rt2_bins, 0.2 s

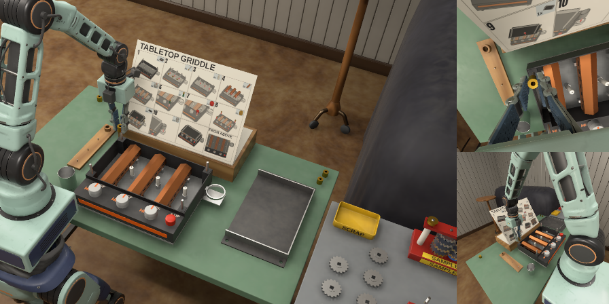R 433 -48 146, 0 0 -100, -4 -100 0, 18. Base. Camera -608 -727 1241, 69 20 -70, 35 -93 8

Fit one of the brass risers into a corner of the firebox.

0 128 128 124 128 128 128 230 128 128 128
